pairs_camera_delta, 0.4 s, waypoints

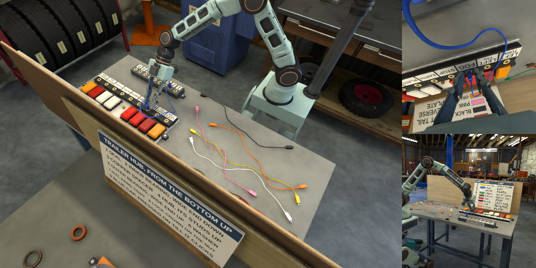R -229 -142 1053, -37 86 35, 81 48 -33, 28. Base. Camera 836, 3 -59 -81

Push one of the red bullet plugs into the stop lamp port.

position x=+2 y=-9 z=-5 rotation rx=-0.3 ry=-0.3 rz=+0.3 grip=-1
